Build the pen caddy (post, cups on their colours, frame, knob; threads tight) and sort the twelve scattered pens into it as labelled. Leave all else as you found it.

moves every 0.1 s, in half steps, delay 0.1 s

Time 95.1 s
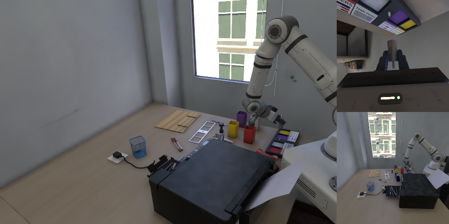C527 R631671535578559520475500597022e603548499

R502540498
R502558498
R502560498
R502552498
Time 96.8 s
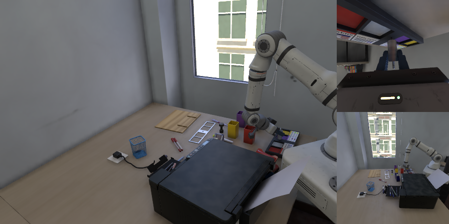C527 R632689534578559520475500597022e597563507

R500508498
R500510498
R500498500
hold
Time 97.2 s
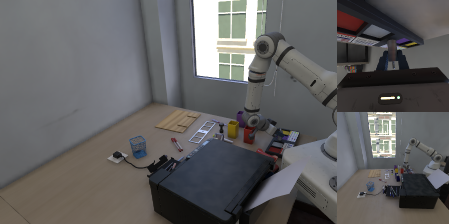C527 R632690534579559520475500597023e596564508

hold
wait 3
R500498500500500500513
R500500500
hold
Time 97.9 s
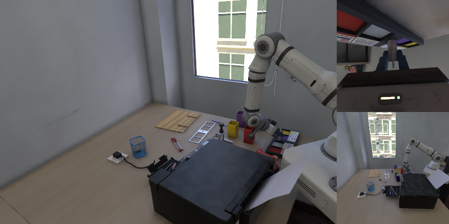C527 R632690534578559520475500597022e596564508

hold
hold
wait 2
R500500500498500508500
R498500500495500520500
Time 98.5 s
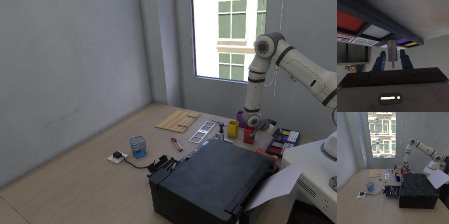C527 R632690534578559520475500597035e596564508

R500500498494500528500
R498502498492500533500
R498502498492500535500
R496502500492500537500
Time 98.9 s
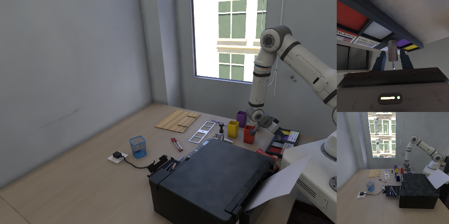C527 R632690534567572517475500597035e603557507

R498500498490500535500
R496502498490500535500
R496502498490500535500
R498502498490500535500
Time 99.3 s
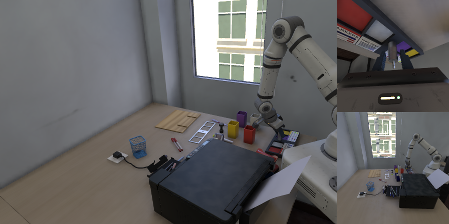C527 R631691534547587512475500597035e613549506

R498500500490500535500
R498502500492500535500
R498500498492500535500
R500500496492500533500
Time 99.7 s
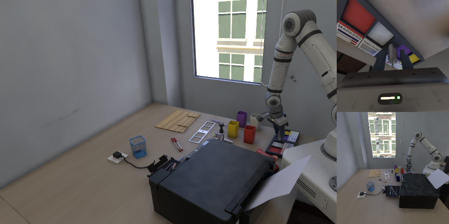C527 R630691534525597506475500597035e624545506

R500500500492500529500
R500500502493498524500
R500500502495498518500
R500500500499500510500
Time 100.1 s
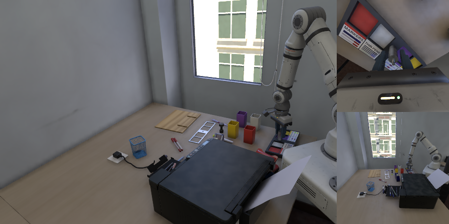C527 R630691533505600501475500597035e633543508

hold
hold
hold
R500500500500500502495
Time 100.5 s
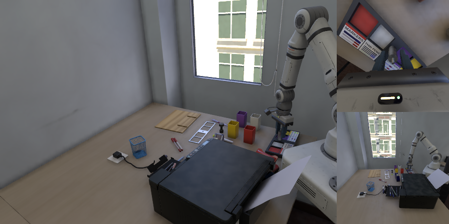C527 R630691534500600501476500597035e635543508

R498500500500494500500
R498498500500462500500
R498498500500428500500
R500500500500408500500
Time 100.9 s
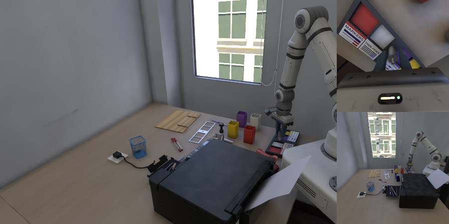C527 R630691534500600501466500594030e634543508

R502500500500404498500
R500500500500404498500
R500498500500404500500
R500500498500404500500
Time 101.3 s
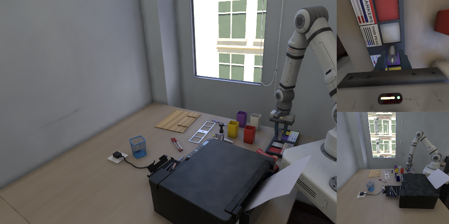C527 R630691534500600500416500554030e635543508

R500500500500410500500
R500500500500442500500
R500500500500476500500
hold
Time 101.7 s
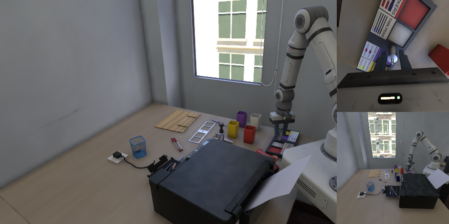C527 R630691534500600500400500500030e635543508

R500500500500500500488
hold
hold
hold
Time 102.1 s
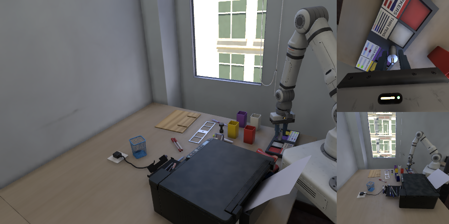C527 R630691534500600500400500498023e635543508

R500498498500508500500
R500498498500546500500
R500500498500590500500
R500500498500614500500
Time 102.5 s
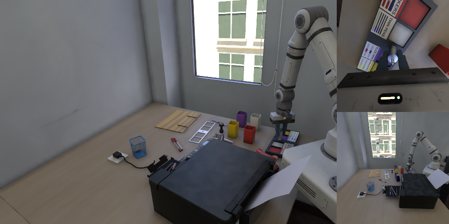C527 R630691534500600500400500509023e635543508

R500500498500620502500
R498500498500620502500
R498500498500620502500
R498500500500620502500
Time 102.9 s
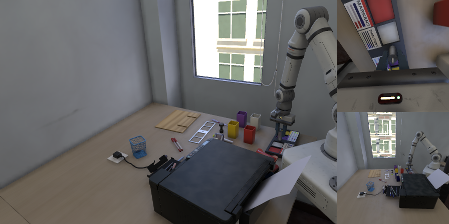C527 R630691534500600500438500579023e635543508

R498500500500620502500
R498500500500620502500
R498500500500620500500
R498500500500622500500
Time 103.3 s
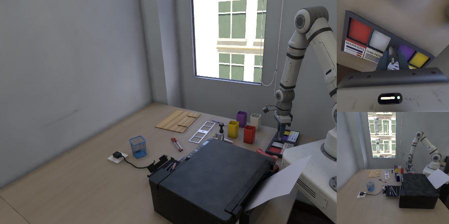C527 R630692534500600500517500599023e635543508

R498500500500620502500
R498500500500620502500
R498500500500620502500
R498500500500620500500
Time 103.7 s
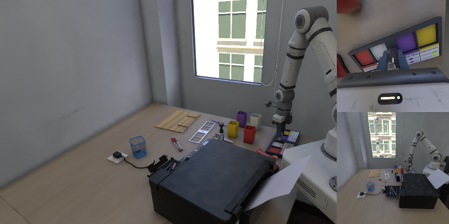C527 R630692533500600500584500554023e635543508

R498500500500620500500
R500500500500620502500
R500500500500620502500
R500500500500622502500
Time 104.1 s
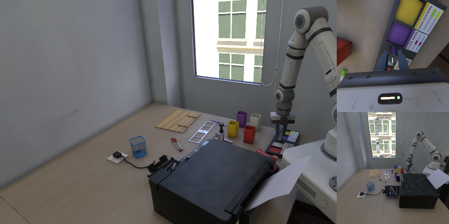C527 R630692533500600500596500473023e635543508

R500500500500622502500
R500500500500620502500
R500500500500620502500
R500500500500620500500
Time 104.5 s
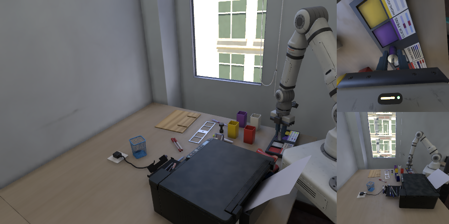C527 R630692533500600500544500410023e635543508

R500500500500620500500
R500500500500620500500
R500500500500620502500
R500500500500620502500
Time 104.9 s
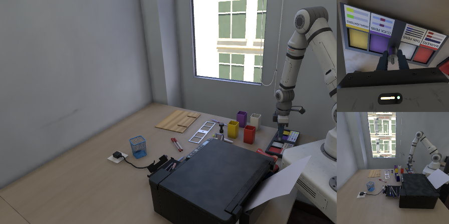C527 R630692534500600500463500407023e635543508

R500500500500612500500
R500500500500574500500
hold
hold
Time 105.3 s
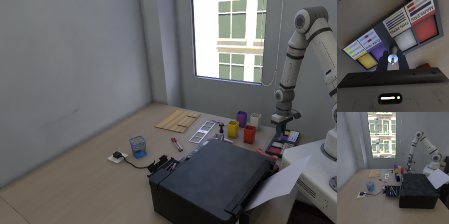C527 R630692534500600500411500455023e635543508

R500500500500500500500
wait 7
R500502498500500500510
R500502498500500500508
hold
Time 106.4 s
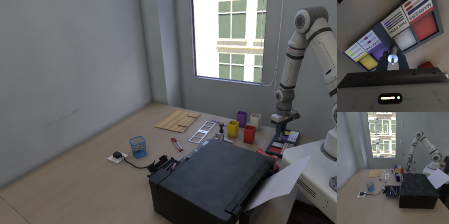C527 R630692534500600500410500457023e635543508

hold
R500498500500474500500
R500498500500430500500
R500500502500396500500
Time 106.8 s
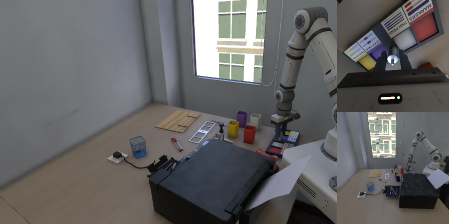C527 R630692533500600500412500452031e635543508

R500500500500384500500
R500500500500382500500
R500498500502380500500
R500500500502380500500
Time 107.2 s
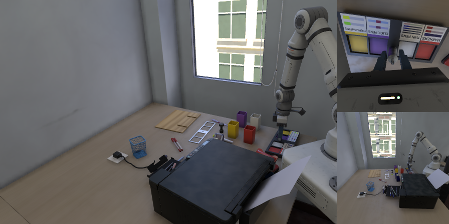C527 R630692533500600500469500405031e635543508

R500500500500380500500
R500500500500382498500
R500500500500382498500
R500500498500380500500
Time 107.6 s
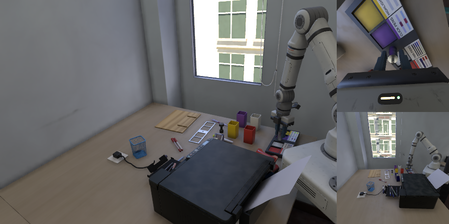C527 R630692534500600500550500413031e635543508

R500500500500380500500
R500498500500380500500
R500498500500380498500
R500500500500382498500
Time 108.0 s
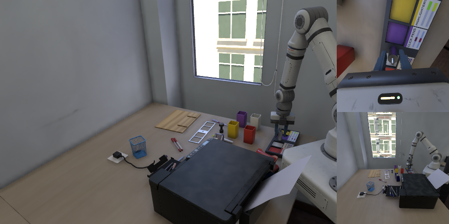C527 R630692533500600500598500479031e635543508

R500500500500382500500
R500500500500382500500
R500500500500380500500
R500500500500380500500
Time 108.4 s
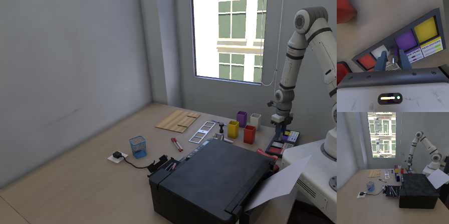C527 R630692534500600500582500558031e635543508

R500500500500380500500
R502498500502380500500
R500498500502382500500
R500500500500382498500
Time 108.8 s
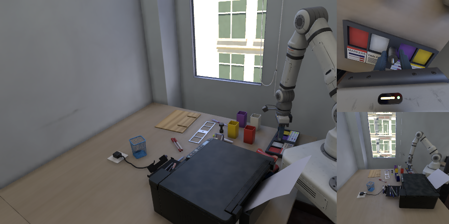C527 R630692534500600500512500599031e635543508

R500500500500380498500
R500500500500380500500
R500500500500382500500
R500500500500382500500
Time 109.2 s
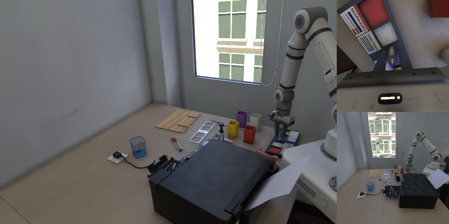C527 R630692534500600500434500576031e635543508

R500500498500380500500
R500498498502406500500
R500498500502450500500
R500500500
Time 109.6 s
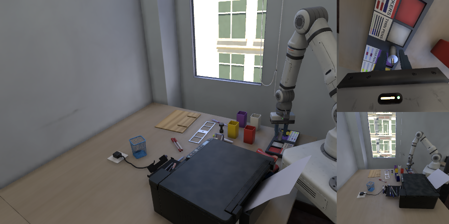C527 R630692533500600500400500508031e635543508

R500500500500498500500
R502500500500500500488
hold
R500500500
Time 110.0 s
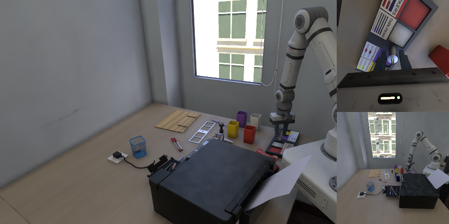C527 R630692533500600500400500501031e635543508

hold
hold
hold
R500500500500526500496
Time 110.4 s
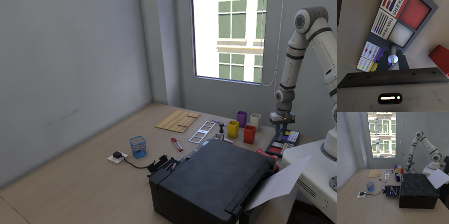C527 R630692533500600501400500501023e635543508

R500500500500570500500
R500500500500604500500
R500500500500618502500
R500500500500620502500
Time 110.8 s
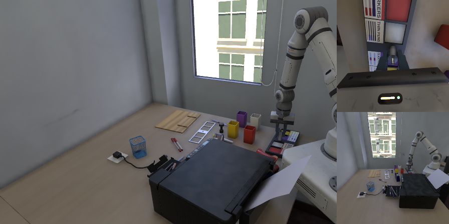C527 R630692533500600501413500550023e634543508

R500500500500620502500
R500500500500620502500
R500500500500620502500
R500500500500620502500
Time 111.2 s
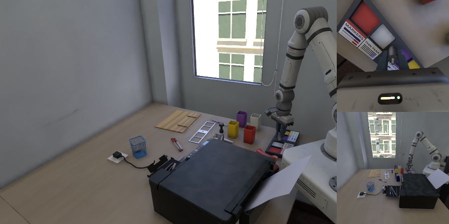C527 R630692533500600500479500598023e634543508

R500500500500620502500
R500500500500620502500
R500500500500620500500
R500500500500620500500
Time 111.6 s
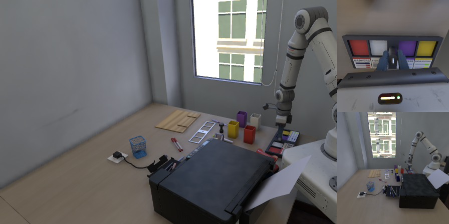C527 R630692534500600500559500581023e635543508

R500500500500620500500
R500500500500620500500
R500500498500620502500
R500500498500620502500
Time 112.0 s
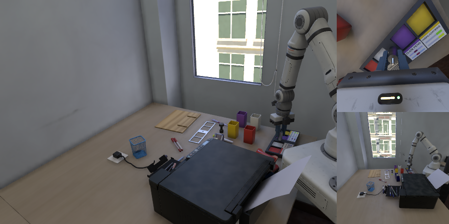C527 R630692534500600500599500511023e635543508

R500500498500620502500
R500500498500620502500
R500500498500620502500
R498500500500620502500
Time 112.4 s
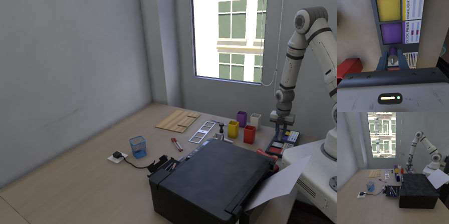C527 R630692534500600500575500433023e635543508

R498500500500622502500
R498500500500622502500
R498500500500620502500
R498500500500620502500
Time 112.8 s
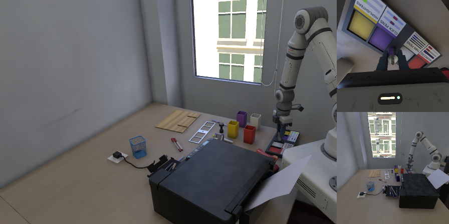C527 R630692534500600500500500400023e635544509

R500500500500620500500
R500502500500620500500
R500502500500620500500
R500502500500596500500
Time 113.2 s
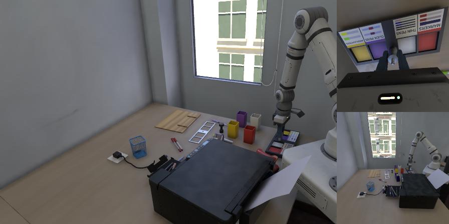C527 R630692533500600500426500433023e635544509

R500500500500550500500
hold
R500500500500502500500
hold
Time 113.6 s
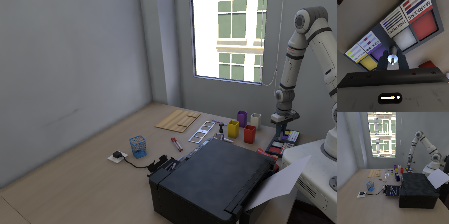C527 R630692533500600500408500460023e635544509

hold
R500500500500500500510
R500500500500500500508
hold
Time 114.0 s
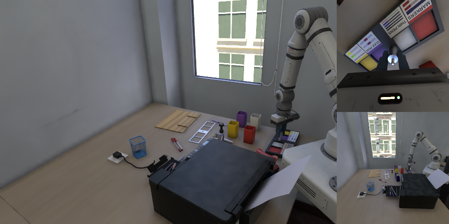C527 R630692533500600500408500461028e635544509

hold
R500500500500492500500
R500500500500456500500
R500500500500416500500
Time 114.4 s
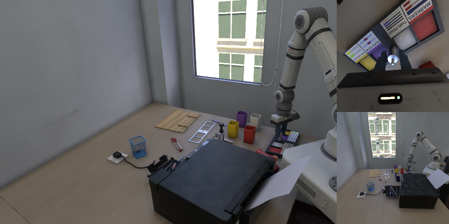C527 R630692533500600500410500457031e635544509

R500500500500394500500
R500500500500388500500
R500500500500388500500
R500500500500388500500
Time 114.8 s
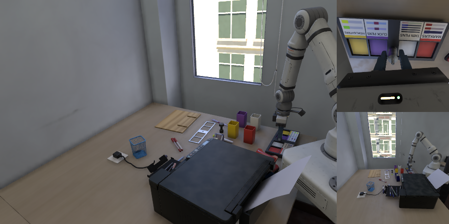C527 R630692534500600500462500408031e635544509

R500500500500388500500
R500500500500388500500
R500498500500388500500
R500498498500388500500
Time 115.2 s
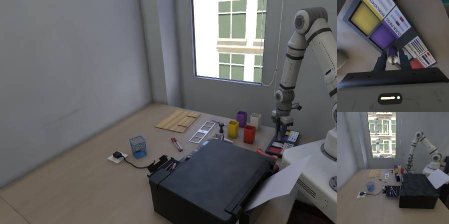C527 R630692534500600500538500407031e635544509

R500500498502388500500
R500500500502388500500
R500500500500386498500
R500500500500386498500
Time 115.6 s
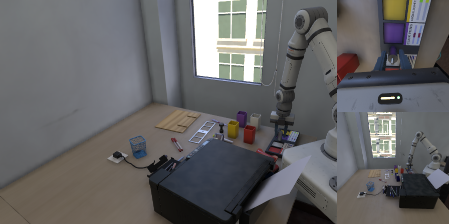C527 R630692533500600501592501461031e635544509

R500500500500388500500
R500500500500390500500
R500498500500388500500
R500500500500388498500
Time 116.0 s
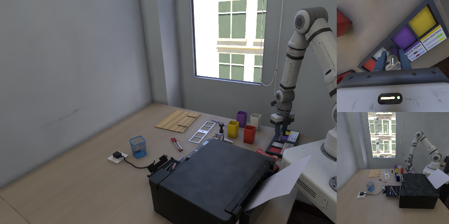C527 R630692533500600500593500537031e635544509

R500500500500388498500
R500500500500388500500
R500498500500388500500
R500498500500388500500
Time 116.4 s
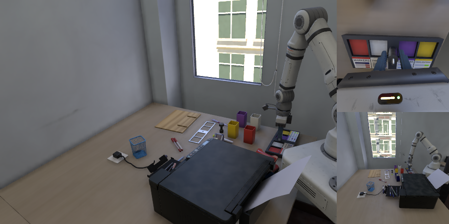C527 R630692533500600500539500592031e634544509

R500500500502386500500
R500500500502388500500
R502500500500388498500
R500500500500388498500
